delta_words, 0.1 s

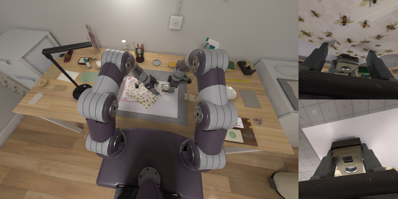R 159 659 476, -14 99 2, -16 -1 -99, 56. L 60 662 475, 61 79 1, -2 0 100, 86. Base. Camera 684, 0 87 50, 100 0 0

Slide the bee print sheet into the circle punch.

R right 1 down 3 away 1 tipaway 0 close 10 L down 4 away 1 tipaway 1 close 1 B500500500
